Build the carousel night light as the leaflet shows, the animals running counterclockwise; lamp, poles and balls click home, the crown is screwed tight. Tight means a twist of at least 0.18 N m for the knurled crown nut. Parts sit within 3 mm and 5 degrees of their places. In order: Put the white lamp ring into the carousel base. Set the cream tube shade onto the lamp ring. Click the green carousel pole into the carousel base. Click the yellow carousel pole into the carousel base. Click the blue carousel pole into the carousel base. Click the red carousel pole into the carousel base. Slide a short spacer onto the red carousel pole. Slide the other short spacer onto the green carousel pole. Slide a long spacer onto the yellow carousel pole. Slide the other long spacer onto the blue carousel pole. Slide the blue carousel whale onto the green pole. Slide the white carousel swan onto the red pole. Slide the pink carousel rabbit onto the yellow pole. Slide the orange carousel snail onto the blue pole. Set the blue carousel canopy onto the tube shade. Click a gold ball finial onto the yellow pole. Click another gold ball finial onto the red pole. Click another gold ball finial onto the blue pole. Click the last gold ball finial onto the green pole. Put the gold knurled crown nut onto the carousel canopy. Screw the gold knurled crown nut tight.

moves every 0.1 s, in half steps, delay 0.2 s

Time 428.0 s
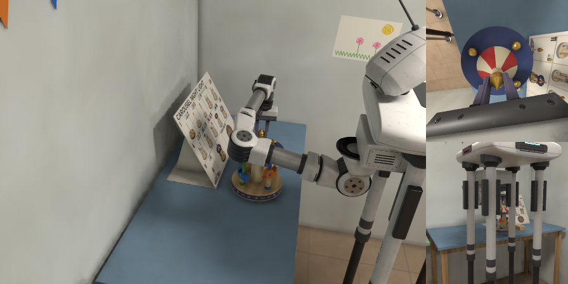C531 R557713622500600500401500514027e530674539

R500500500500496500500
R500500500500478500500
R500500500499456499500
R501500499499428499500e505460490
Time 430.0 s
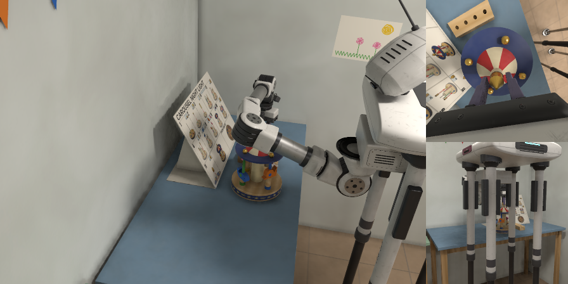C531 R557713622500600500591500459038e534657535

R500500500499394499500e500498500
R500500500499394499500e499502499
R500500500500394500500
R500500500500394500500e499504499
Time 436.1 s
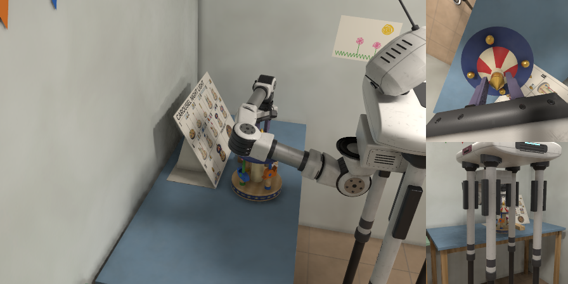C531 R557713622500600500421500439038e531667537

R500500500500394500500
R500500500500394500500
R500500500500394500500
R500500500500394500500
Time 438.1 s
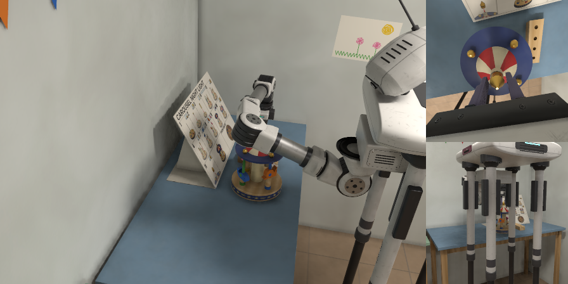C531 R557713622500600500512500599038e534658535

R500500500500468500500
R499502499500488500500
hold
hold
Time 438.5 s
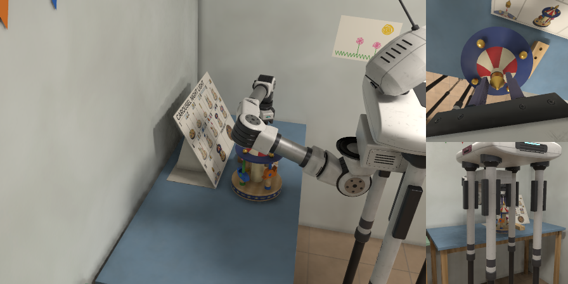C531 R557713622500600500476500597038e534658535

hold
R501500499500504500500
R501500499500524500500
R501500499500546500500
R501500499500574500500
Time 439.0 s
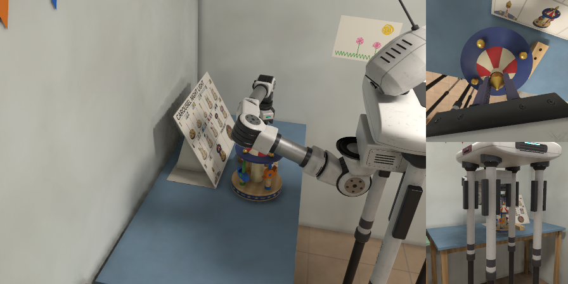C531 R557713622500600500475500597027e534658535

R501500499500596500500e491532505
R501500499500606500500
R501502499500608500500
R501502499501608501500
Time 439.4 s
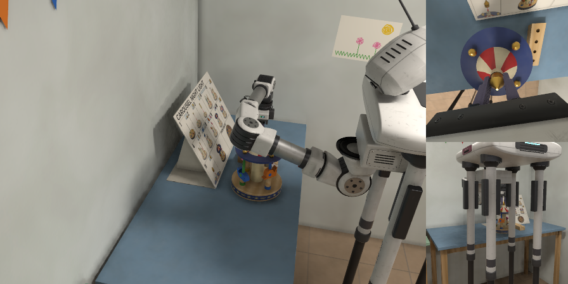C531 R557713622500600500515500599027e532662536

R501502499501608501500
R500502497500608500500
R500502497500608500500
R500502497500608500500
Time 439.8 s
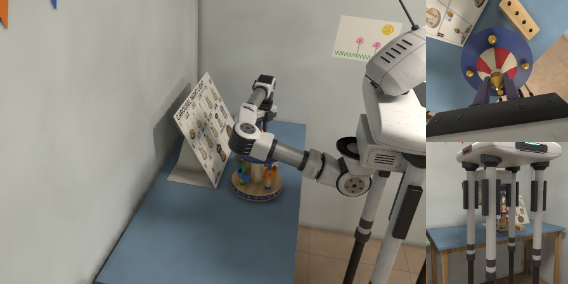C531 R557713623499600500586500552027e531667537

R500502497500608500500e500498497
R500502497500608500500
R500502497500608500500
R500504497500608500500e499508501
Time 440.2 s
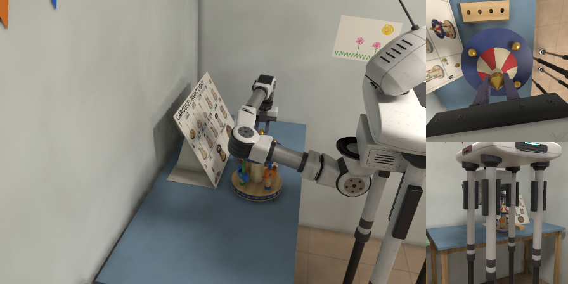C531 R557713623500600500597500476027e531670538

R499504499500608500500e500488494
R499504499500608500500
R497504497501608501500
R499504499501608501500e497512497
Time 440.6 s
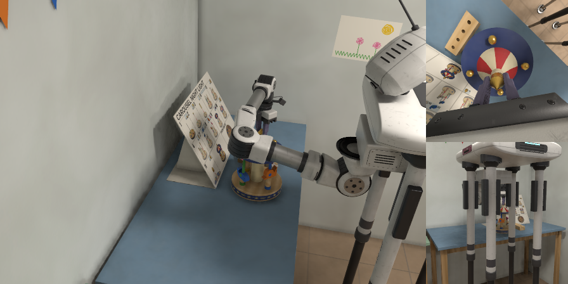C531 R557713623500600500560500420027e531670538

R499504499500604500500e500488492
R499504499501586499500
R497504500501566499500
R497504500501556499500
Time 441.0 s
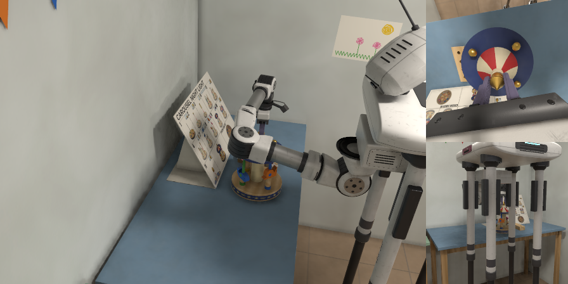C531 R557713622500600500477500403027e531670538

R497504500503554500500
R497504500503554500500
R497504500501556499500
R499504501500556500500e499500496
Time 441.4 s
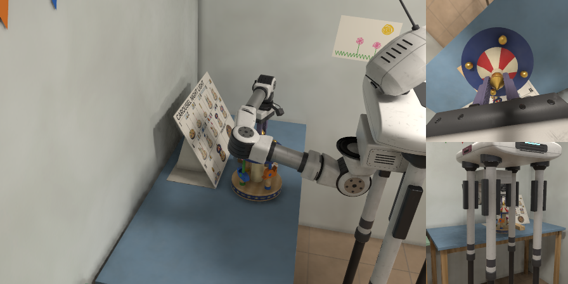C531 R557713622500600500438500422027e531671538

R499504501500556500500e502482493
R499506501501556499500
R499506501501556499500e500498497
R499506501500556500500
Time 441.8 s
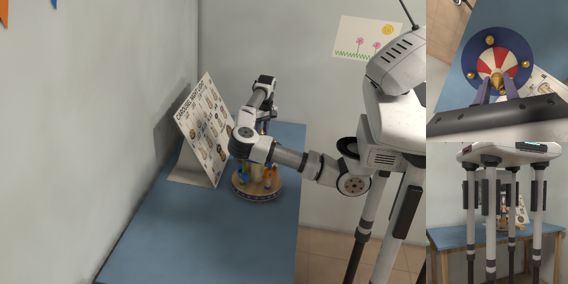C531 R557713622500600500413500452027e531670538

R500506500500556500500
R500506500500556500500
R500506500500554500500
R500506500500536500500
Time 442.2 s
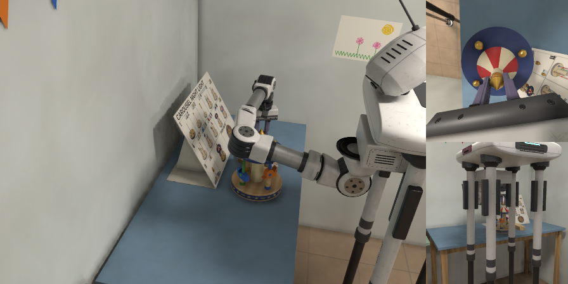C531 R557713622500600500401500488027e531670538

hold
hold
R500502500
R500500500500504500513
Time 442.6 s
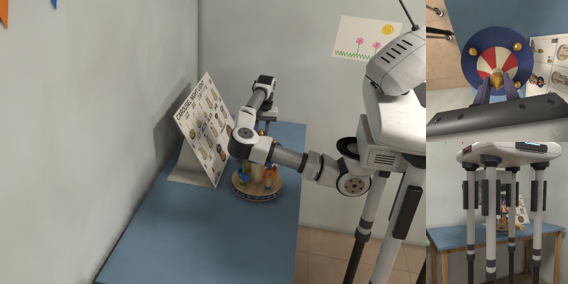C531 R557713622500600500401500512027e531672538

hold
hold
hold
hold
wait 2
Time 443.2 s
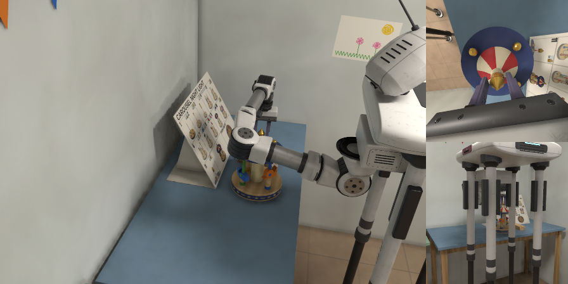C531 R557713622500600500401500513040e531672538

R500498500
R500494500
R500482500
R503468500
R507452499
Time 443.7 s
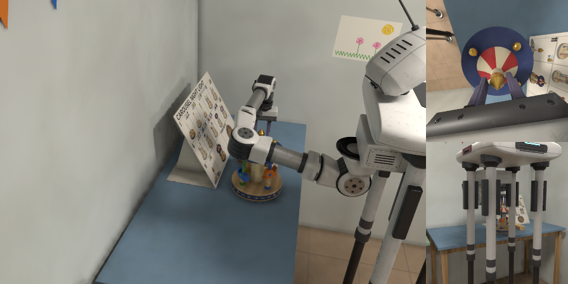C531 R557713622500600500401500513040e531671538

R517442495
R533442492
R550450487
R565466485
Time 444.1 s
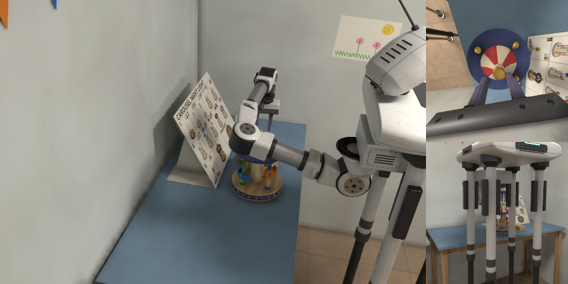C531 R559703622500600500401500513040e532666539

R570480483
R563492484
R549498488
R530500495
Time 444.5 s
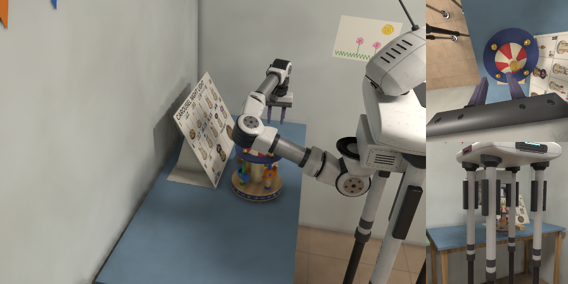C531 R571695619500600500401500513040e534661541

R514500498
R504500499
hold
hold
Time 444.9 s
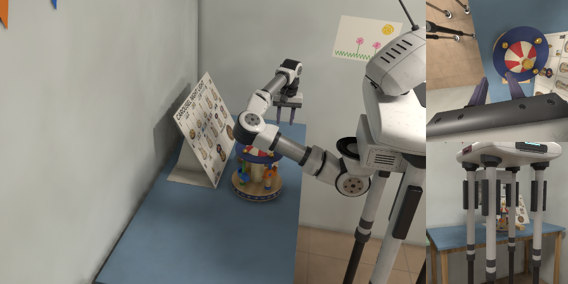C531 R579695617500600500401500513040e535660542

hold
hold
hold
hold
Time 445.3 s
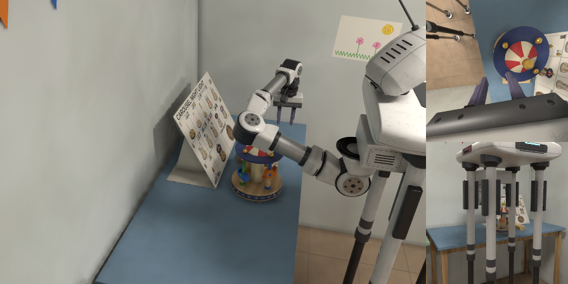C531 R579695617500600500401500513040e535660542

hold
hold
hold
hold
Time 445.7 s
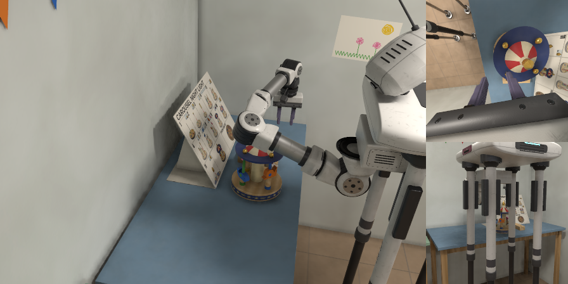C531 R579695617500600500401500513040e535660542

done
